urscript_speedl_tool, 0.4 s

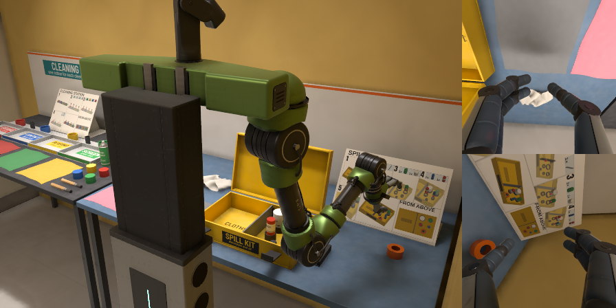R 564 698 1299, 68 48 55, 41 -87 26, 78, tips 0 -48 146, 12 47 147, -12 47 147. L -235 694 1627, 9 98 15, -84 0 54, 26, tips 0 22 146, 12 -21 147, -12 -21 147. Base. Camera 1736, 0 38 93, 100 1 0

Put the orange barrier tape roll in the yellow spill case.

speedl(in_tool([-0.046, -0.016, 0.023, 0.09, -0.36, 0.61]), a=5) # right
rq_move(96) # right
set_thumb([0.000, 0.000, 0.000]) # right
set_index([0.000, 0.000, 0.000]) # right
set_middle([0.000, 0.000, 0.000]) # right
speedl(in_tool([0.000, 0.000, 0.000, 0.00, 0.00, 0.00]), a=5) # left
rq_move(201) # left
set_thumb([0.000, 0.000, 0.000]) # left
set_index([0.000, 0.000, 0.000]) # left
set_middle([0.000, 0.000, 0.000]) # left
set_base([0.000, 0.000, 0.000])
